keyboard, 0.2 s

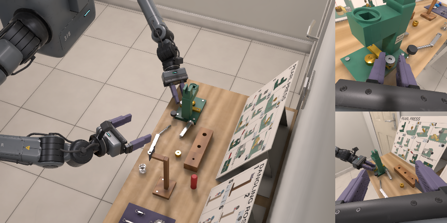R -98 1057 856, 77 21 61, 62 0 -78, 94. L 50 1271 1178, 27 42 -86, -95 0 -30, 25. Base. Camera 2114, 0 75 66, 100 0 0

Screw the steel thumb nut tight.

L> d4 s8 x1
